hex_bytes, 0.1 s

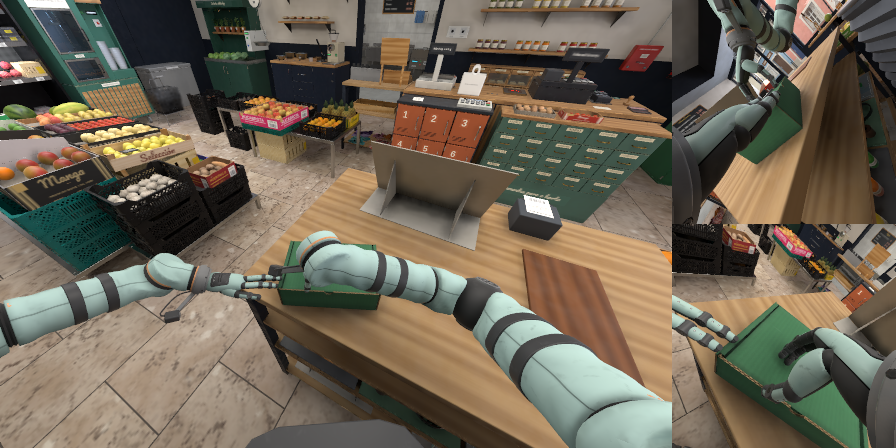R -63 465 316, -21 97 -8, 5 10 99, 42, tips 13 11 105, 18 67 105, 4 65 105. L -209 526 300, 41 91 7, -90 42 -15, 26, tips 47 -87 63, 22 -120 81, 3 -130 84. Base. Camera 1418, 0 67 74, 100 -1 0

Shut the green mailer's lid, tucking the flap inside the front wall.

8008008008008008006808008008008008008007F883E80A800800800800800800DDE80080080080080080081182281C800800800
